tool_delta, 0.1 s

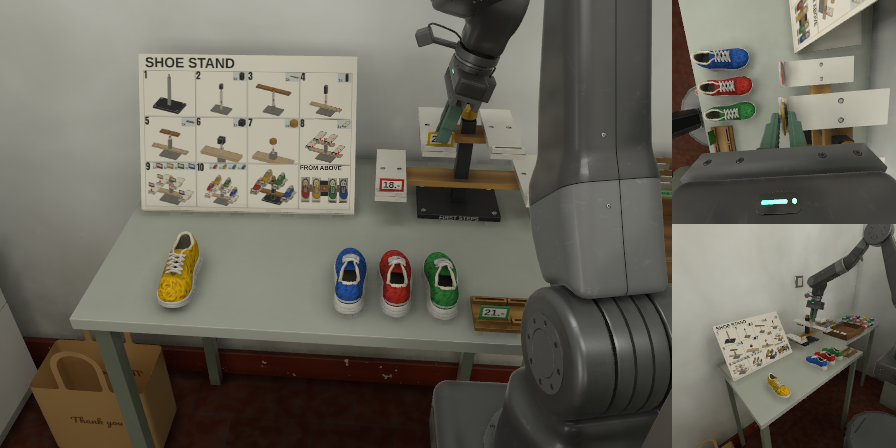R 181 479 904, -26 97 2, 7 0 100, 12. Base. Camera 687, 0 60 80, 100 0 0

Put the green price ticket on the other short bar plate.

R506497475499499500509 B500500500
